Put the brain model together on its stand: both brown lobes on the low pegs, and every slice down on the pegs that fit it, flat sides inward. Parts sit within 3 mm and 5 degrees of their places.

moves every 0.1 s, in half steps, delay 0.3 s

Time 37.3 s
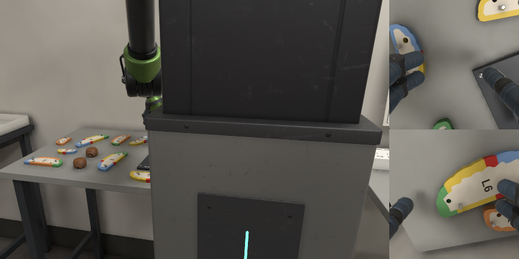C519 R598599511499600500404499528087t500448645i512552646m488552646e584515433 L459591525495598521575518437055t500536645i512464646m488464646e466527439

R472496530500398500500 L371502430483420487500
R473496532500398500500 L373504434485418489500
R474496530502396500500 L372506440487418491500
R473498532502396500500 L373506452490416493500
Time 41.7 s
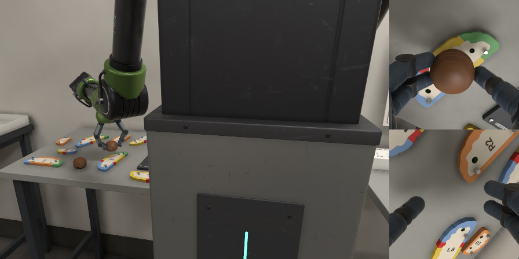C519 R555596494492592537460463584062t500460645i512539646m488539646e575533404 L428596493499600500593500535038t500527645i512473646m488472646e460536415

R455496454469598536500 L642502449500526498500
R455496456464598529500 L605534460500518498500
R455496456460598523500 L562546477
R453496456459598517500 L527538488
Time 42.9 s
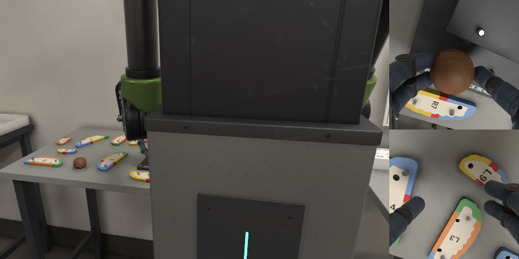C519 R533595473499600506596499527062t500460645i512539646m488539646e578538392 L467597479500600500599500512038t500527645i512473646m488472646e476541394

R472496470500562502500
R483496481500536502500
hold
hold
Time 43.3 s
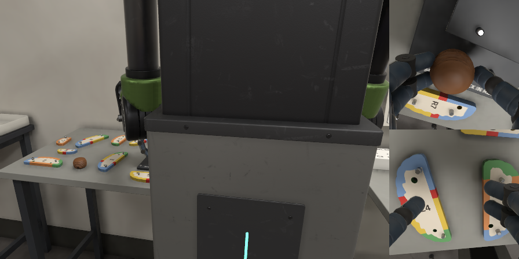C519 R525595465501600500596499471062t500460645i512539646m488539646e579540382 L467597479500600500599500512038t500527645i512473646m488472646e476541395

hold
hold
hold
hold
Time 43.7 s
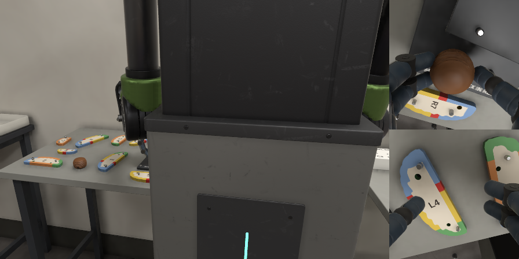C519 R523594463500600500590500457062t500460645i512539646m488539646e580540379 L467597479500600500599500512038t500527645i512473646m488472646e476541395

L502500498
L502504500
L502508500
L502512498
L502514498
L500514498
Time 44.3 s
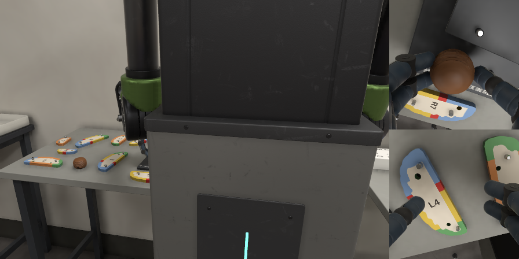C519 R523594463500600500590500457062t500460645i512539646m488539646e580540379 L468598479500600500599500512038t500527645i512473646m488472646e476541395

L500514498
L500512498
L502514498
L502514498
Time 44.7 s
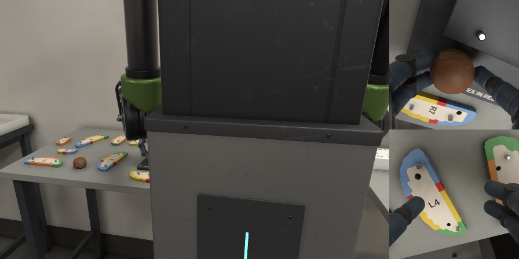C519 R523594463500600500590500457062t500460645i512539646m488539646e580540379 L468600479500600500599500512038t500527645i512473646m488472646e476541395

L502512498
L500508498
hold
hold
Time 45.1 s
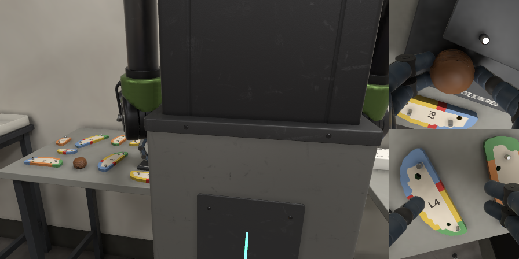C519 R523594463500600500590500457062t500460645i512539646m488539646e580540379 L468603479500600500599500512038t500527645i512473646m488472646e476541395

hold
L500498498
hold
hold
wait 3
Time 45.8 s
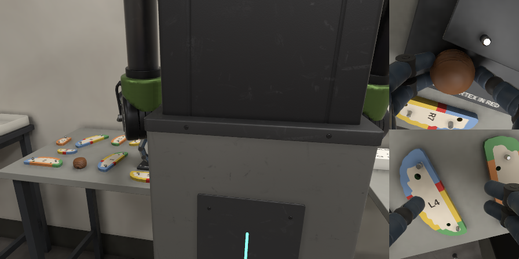C519 R523594463500600500590500457062t500460645i512539646m488539646e580540379 L468603479500600500599500512038t500528645i512473646m488473646e476541395

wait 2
R502486498 L502500498t500490498i500507499m500508499
R502474496 L502502498t500497500i500503500m500503500
R502474496 Lt500501500i500499500m500499500
L502498498t500502500i500498500m500498500
L502482498t500503500i500497500m500497500
L502460500t500503500i500497500m500497500
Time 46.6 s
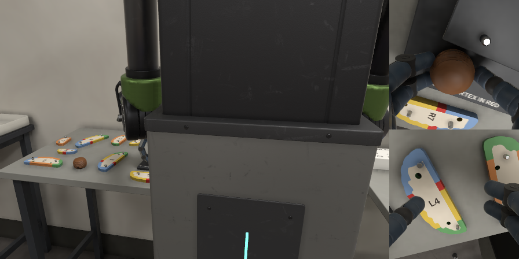C519 R523593463500600500590500457062t500460645i512539646m488539646e580540379 L468603479500600500599500512039t500528645i512472646m488472646e476541395

L503418508500502500500
L508386525500504500500t500502500
L521388564500510500500t500502500i500499500m500499500
L532412603500514500500t500505500i500496500m500496500
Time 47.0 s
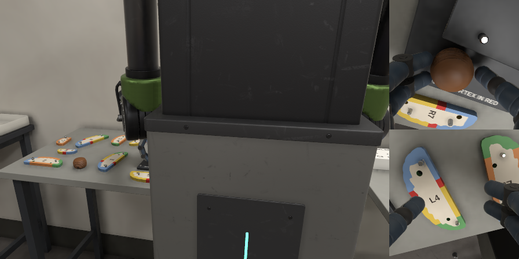C519 R523591463500600500590500457062t500460645i512539646m488539646e580540379 L468601479500600500599500512045t500531645i512469646m488469647e476541395

L542454634500518500500t500506500i500494500m500495500
L547492646500520500500
L544542634500520500500
L537578611500516500500
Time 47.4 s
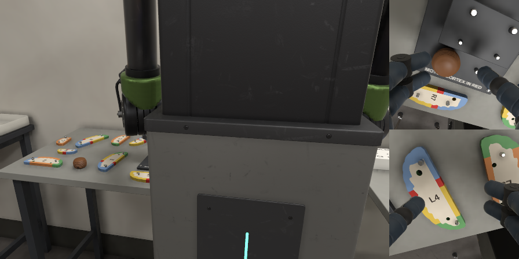C519 R523591463500600500590500457062t500460645i512539646m488539646e580540379 L470585487500600500600500507050t500534645i512467646m488467647e474540403

L524588574502512500500m500499500
L515574541
L507546519
hold
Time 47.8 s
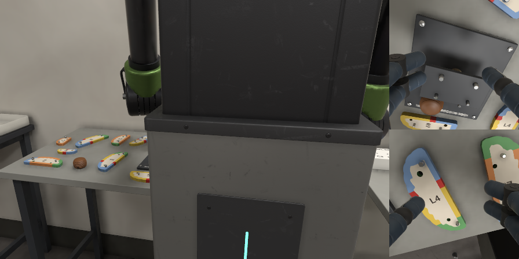C519 R523591463500600500590500457062t500460645i512539646m488539646e580540379 L477588510500600499600500497058t500538645i512463646m488463646e472534425

L502508500
hold
hold
hold
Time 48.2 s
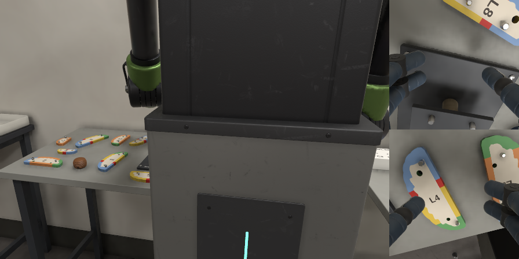C519 R523591463500600500590500457062t500460645i512539646m488539646e580540379 L479598515500600500600500494059t500538645i512463646m488463646e472532431

hold
hold
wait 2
B500502500
L500498498 B499507500
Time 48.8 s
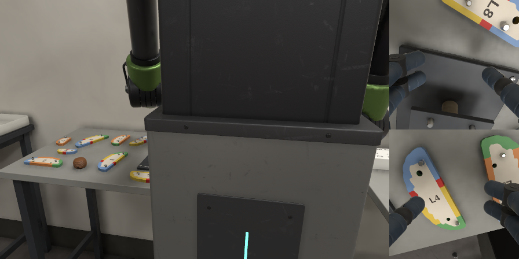C519 R523591463500600500590500457062t500460645i512539646m488539646e580540379 L479598515500600500600500494059t500538645i512463646m488463646e472532431

B499514500
B498522500
B497530500
B496537500
B496543500
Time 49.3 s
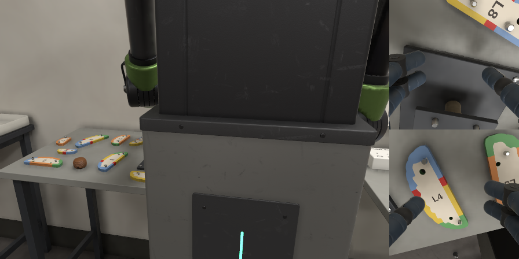C519 R521591463500600500590500457062t500460645i512539646m488539646e577540379 L476598516500600500600500494059t500538645i512463646m488463646e469532431

B495548500
B495553499
B495558499
B494561500
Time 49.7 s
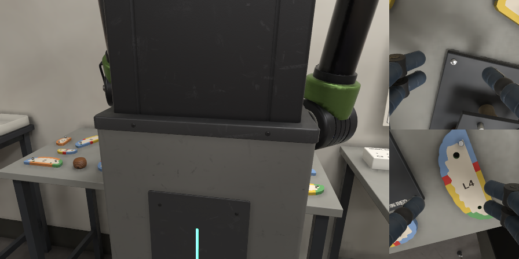C519 R506591465500600500590500457062t500460645i512539646m488539646e562540381 L461598517500600500600500494059t500538645i512463646m488463646e454532433

R498498500 B493564500
B493566500
B494567500
B494566500
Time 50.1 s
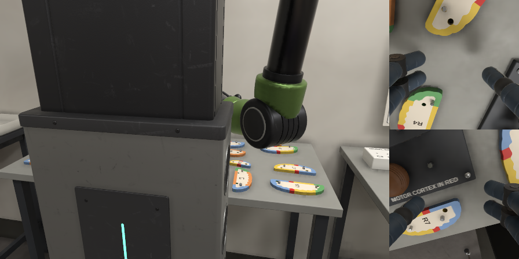C519 R482591467500600500590500457062t500460645i512539646m488539646e538540383 L437598520500600500600500494059t500538645i512463646m488463646e430532435

B494566499
B494564499
B494561500
B494557500
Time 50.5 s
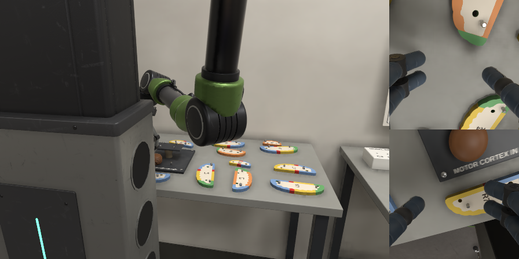C519 R453591470500600500590500457062t500460645i512539646m488539646e509540386 L408598523500600500600500494059t500538645i512463646m488463646e402532438

B495553500
B495548500
B496543500
B497536500
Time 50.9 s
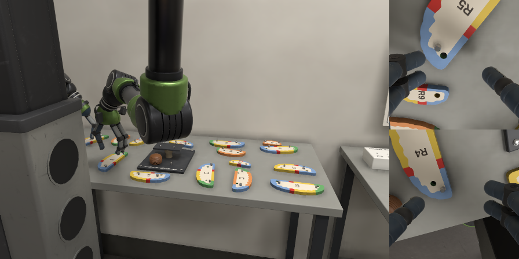C519 R427591473500600500590500456062t500460645i512539646m488539646e483540389 L382599526500600500600500494059t500538645i512463646m488463646e375532441

B497529500
B497522500
B499514500
B500506500
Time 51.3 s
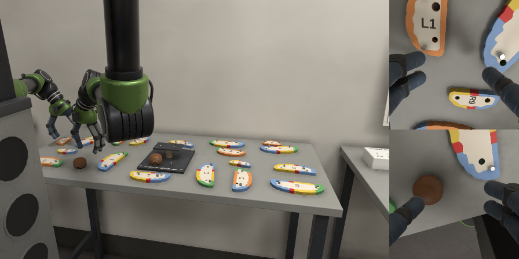C519 R408591475500600500590500456062t500460645i512539646m488539646e465540391 L364599528500600500600500494059t500538645i512463646m488463646e357532443

hold
hold
hold
hold
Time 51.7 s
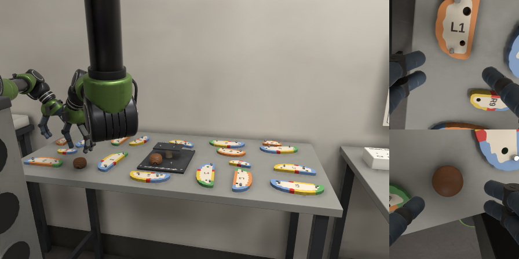C519 R402591476500600500590500457062t500460645i512539646m488539646e458540392 L357599528500600500600500494059t500538645i512463646m488463646e350532444

hold
hold
hold
hold
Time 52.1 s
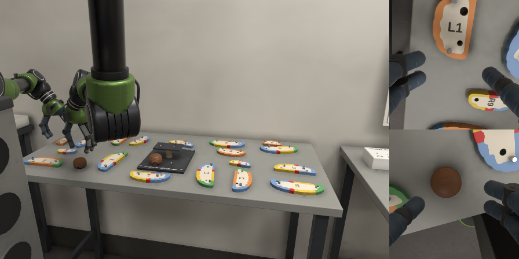C519 R402591476500600500590500456062t500460645i512539646m488539646e458540392 L358598528500600500600500494059t500538645i512463646m488463646e350532444

R490512499517500491500 L503496516
R480526500531502484500 L503496536500500502500
R480542498531500484500 L504498552500502502500
R488552499521500492500 L504500554
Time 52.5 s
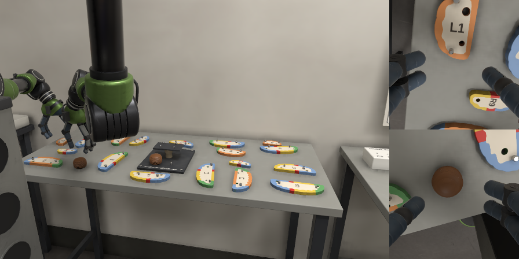C519 R402591476500600500590500456062t500460645i512539646m488539646e458540392 L357599528500600500600500494059t500538645i512463646m488463646e350532444

R496556500 L503500538
R500556498t500504500i500496500m500496500 L502500522
R500544498t500505500i500495500m500495500
R500532496t500505500i500495500m500495500
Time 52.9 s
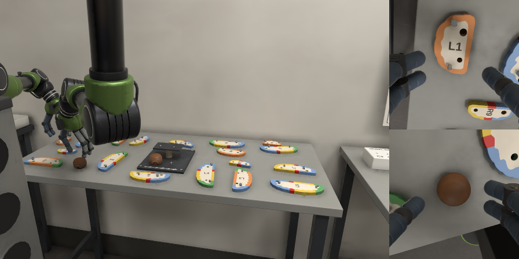C519 R399596476507599513590499456062t500460645i512539646m488539646e459540389 L358599535499600500600501493059t500538645i512463646m488463646e350528452

Rt500505500i500495500m500495500
R502508498t500505500i500495500m500495500
Rt500505500i500495500m500495500
Rt500505500i500495500m500495500
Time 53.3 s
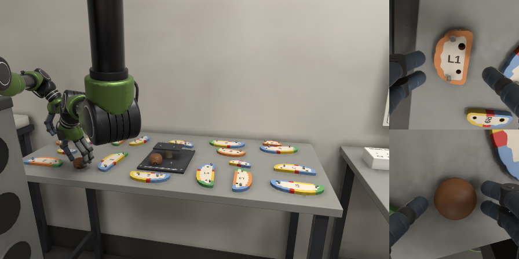C519 R399604477508599515590500456054t500464645i512535647m488535647e459540389 L358599538499600500600501493059t500538645i512463646m488463646e350525455

R502496498t500505500i500495500m500495500
R500492498t500505500i500495500m500495500
R502476498t500501500i500499500m500499500
R512462497502502500500t500505499i500496499m500496499
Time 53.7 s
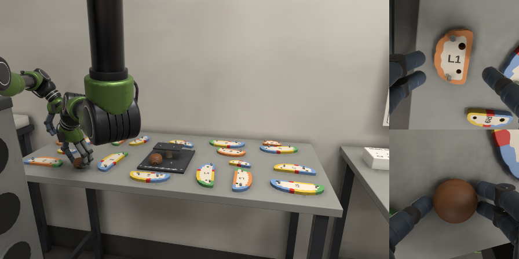C519 R399605477508599515590500456043t500470645i512529647m488529647e459540389 L358599538499600500600501493059t500538645i512463646m488463646e350525455

R554450498502508500500t500511497i500492498m500492498
R602450498500514500500t500514496i500490497m500490497
R643462497500520500500i500490497
R667478497500524500500i500489497m500489497
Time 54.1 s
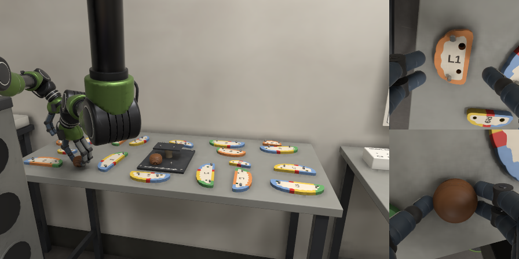C519 R399604477507599515590500456041t500471646i512529647m488528647e459540388 L358599538499600500600501493059t500538645i512463646m488463646e350525455

R675488496500524500500
R677488496500526498500
R675472496500524498500
R673458497500524498500
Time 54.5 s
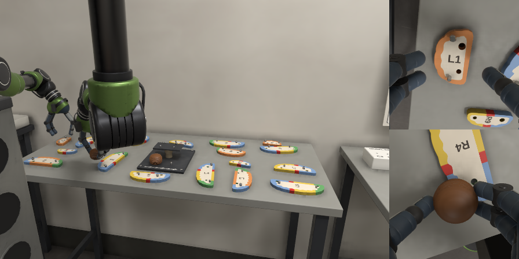C519 R418596477508599514585500448038t500472645i512528646m488527646e464541380 L358599538499600500600501493059t500538645i512463646m488463646e350525455

R673460497500524498500
R673474497500524498500
R669500497500524498500
R657522496500522498500
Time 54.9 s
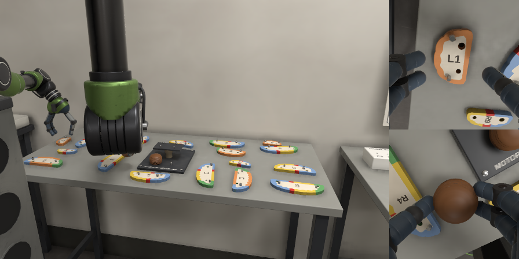C519 R446593476510599513578501437038t500472645i512528646m488527646e464540372 L358599538499600500600501493059t500538645i512463646m488463646e350525455

R615540497500516498500
R566548497
R528538498
R510522499500502498500
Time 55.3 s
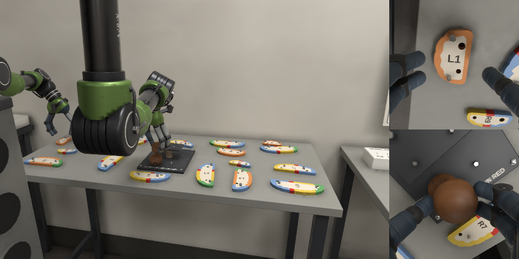C519 R473591476511599512569501428038t500472645i512528646m488527646e461540372 L358599538499600500600501493059t500538645i512463646m488463646e350525455

R504508498500502498500
hold
hold
hold
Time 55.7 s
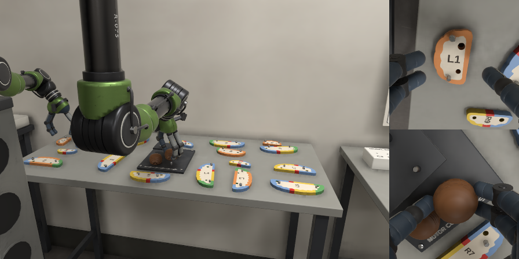C519 R481597476512599511566501425038t500472645i512528646m488527646e461540374 L358599538499600500600501493059t500538645i512463646m488463646e350525455

R500498498
R498498500
hold
hold
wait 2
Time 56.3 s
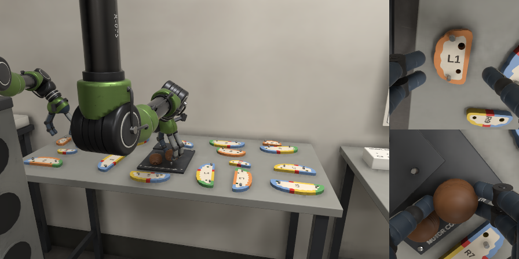C519 R481598476513599511565500424038t500472645i512528646m488527646e461540374 L358599538499600500600501493059t500538645i512463646m488463646e350525455

hold
R498500498
R498504498
R498510498
R500512498
R500514498
R500514498
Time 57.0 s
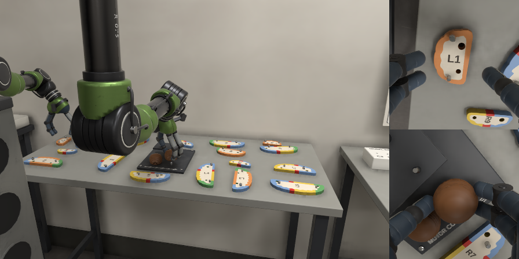C519 R481598476513599511566500424038t500472645i512528646m488527646e461540374 L358599538499600500600501493059t500538645i512463646m488463646e350525455

R500514498
R500514498
R500514498
R500514498
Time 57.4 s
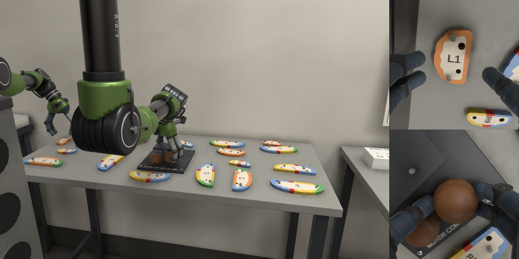C519 R481600476513599511566500424038t500472645i512528646m488527646e461540374 L358599538499600500600501493059t500538645i512463646m488463646e350525455

R500512498
hold
R500504498
L500498498
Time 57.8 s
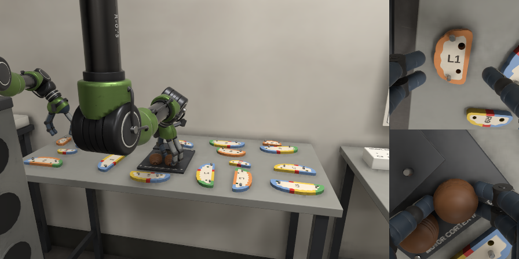C519 R481603476513599511565500424038t500472645i512528646m488527646e461540374 L358599538499600500600501493059t500538645i512463646m488463646e350525455

hold
R500500498
hold
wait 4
L500500498
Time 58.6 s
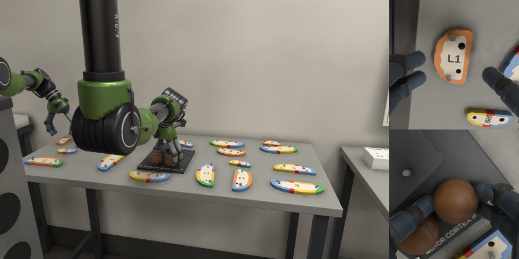C519 R481603476513599511565500424038t500473645i512528646m488527646e461540374 L358599538499600500600501493059t500538645i512463646m488463646e350525455

L500504498
L498508498
L498510498
L498512498
L500514498
L500514498
L500514498
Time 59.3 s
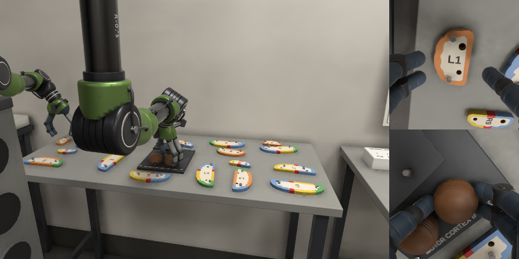C519 R481603476513599511566500424038t500473645i512528646m488527646e461540374 L358600538499600500600501493059t500538645i512463646m488463646e350525455

L500512498
L500512498
L500514498
L502514498
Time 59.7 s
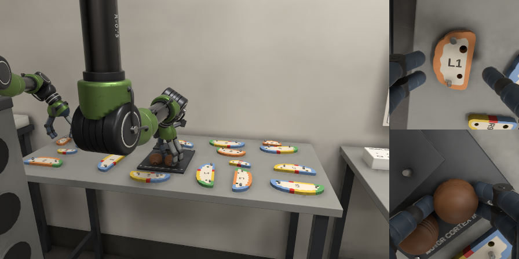C519 R481603476513599511566500424038t500473645i512528646m488527646e461540374 L358603538499600500600501493059t500538645i512463646m488463646e349525456

L502514498
L500512498
L500510498
L500510498
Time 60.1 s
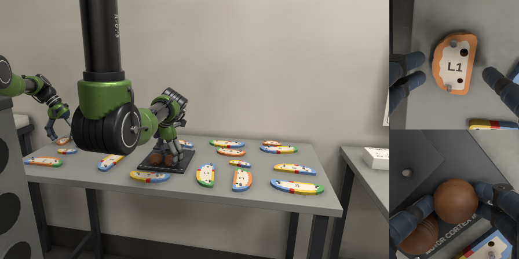C519 R481603476513599511566500424038t500472645i512528646m488527646e461540374 L357605538499600500600501493059t500538645i512463646m488463646e349524457

L500512498
L500512498
R500498498 L500498498
Lt500500501
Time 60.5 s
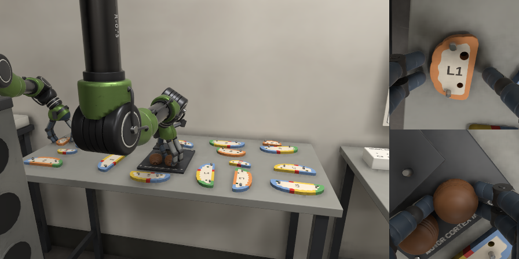C519 R481603476513599511566500424038t500473645i512528646m488527646e461540374 L358607538499600500600501493059t500538645i512463646m488463646e349524458

hold
hold
hold
hold
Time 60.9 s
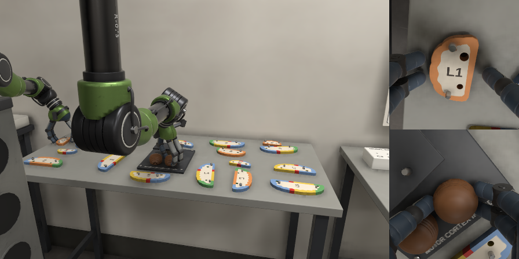C519 R481603476513599511566500424038t500472645i512528646m488527646e461540374 L358607538499600500600501493059t500538645i512462646m488463646e349523458

Rt500511497i500491498m500492498 Lt500498500i500502500m500502500
Rt500505499i500496499m500496499 Lt500495500i500505500m500505500
R500498498t500499500i500501500m500501500
R500494498t500498500i500502500m500502500 Lt500495500i500505500m500505500
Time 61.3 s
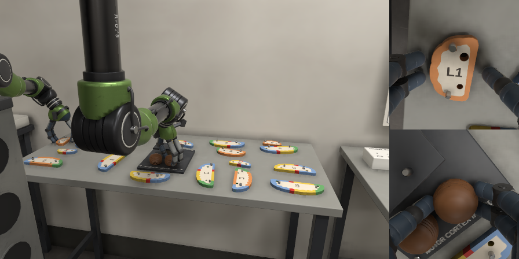C519 R481603476513599511566500424038t500472645i512528646m488527646e461540374 L358607538499600500600501493059t500538646i512462646m488463646e349524458

R500482498t500497500i500503500m500503500 Lt500495500i500505500m500505500
R500462498t500497500i500504500m500504500 Lt500495500i500505500m500505500
R504428496t500497500i500503500m500503500 L498498498t500494500i500505500m500505500
R511404491496500504500 L500494498t500494500i500505500m500505500
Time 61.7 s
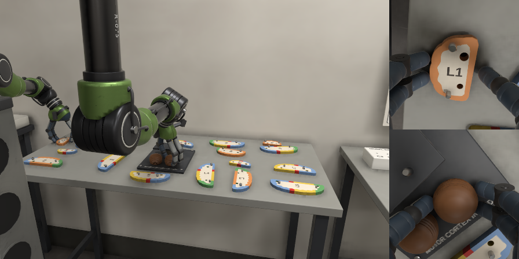C519 R481603476513599511566500424042t500470645i512530646m488529646e461540374 L358607538499600500600501493050t500534646i512468646m488468647e349524458

R536418475489500513500t500498500m500501500 L500478496t500499500i500501500m500501500
R559452459480500521500m500501500 L513462493t500494498i500504499m500504499
R562492455480500523500 L554454478500502502500t500489497i500508498m500508498
R549514464485500517500 L603458460500504502500t500486496i500510498m500510498
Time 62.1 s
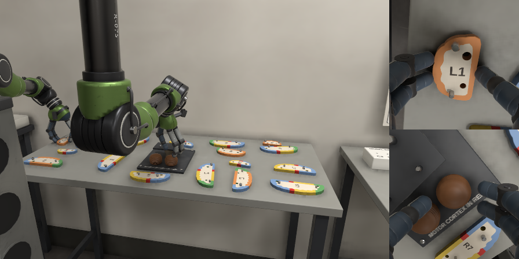C519 R482592476512599510566500424048t500467645i512533646m488532646e461540374 L358607538499600500600501493042t500530646i512471647m488471647e349524458

R528518478 L643470443500506500500m500510497
L663482437500506500500i500511497m500512497
L670492433500506500500
L672498433500506498500
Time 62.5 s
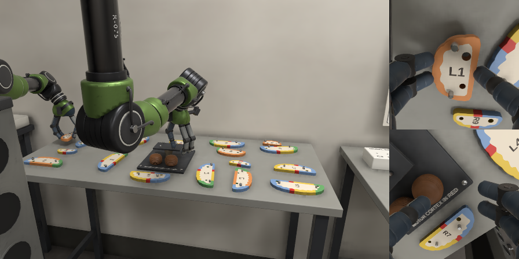C519 R490590469501600501566500424049t500466645i512533646m488532646e462541378 L367601535498600500600502492040t500529645i512472647m488472647e352527452

L670500431500506498500
L672500431500506498500
L672498431500506498500
L672498431500506498500
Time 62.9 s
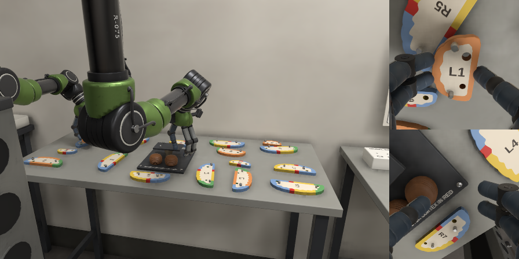C519 R491591469500600500566500424049t500466645i512533646m488532646e462541379 L394599524498600500599502488040t500529645i512472646m488472646e361532443

L672496433500506498500
L670490433500506498500
L666470435500506498500
L659450436500506498500
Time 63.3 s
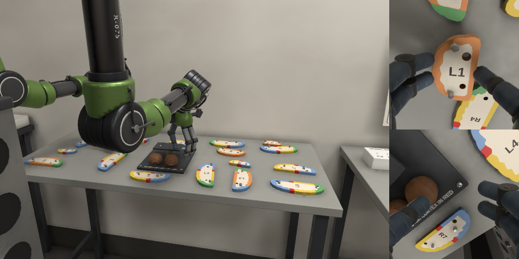C519 R491591469500600500566500424049t500466645i512533646m488532646e462541379 L421600514498600500599502485040t500529645i512472646m488472646e369533438

L659440438500506498500
L653444438
L626466448500504498500
L591490461
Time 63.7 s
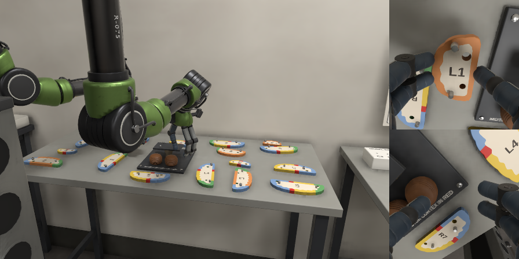C519 R491591469500600500566500424049t500466645i512533646m488532646e462541379 L448595504498600500598502482040t500529645i512472646m488472646e379531438

L550502478
R498498498 L521504490
hold
hold
